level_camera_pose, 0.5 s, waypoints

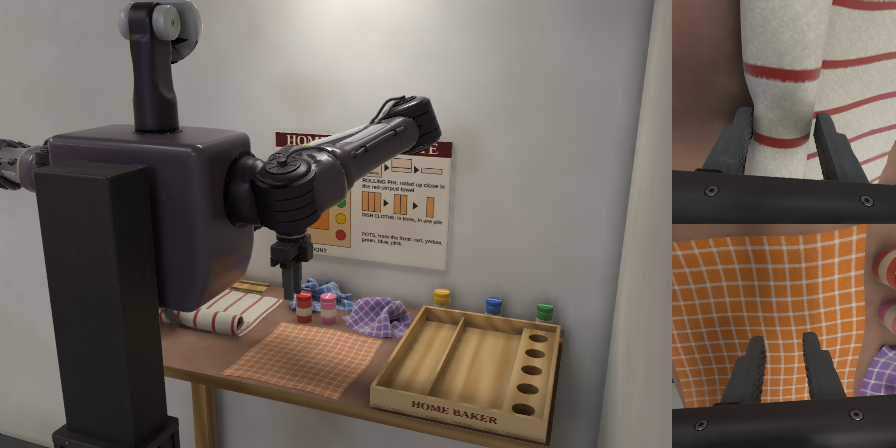R -96 541 1325, 1 100 0, 37 0 93, 28. L -375 641 1444, 19 86 47, 33 -51 80, 47. Base. Camera 672, 0 28 96, 100 0 0
R476635581501600500537500593028 L406660611519586547533449580047 B500500500

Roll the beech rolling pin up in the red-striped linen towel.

R476635581500600500538500592028 L407660613511596526536472589039 B500499500
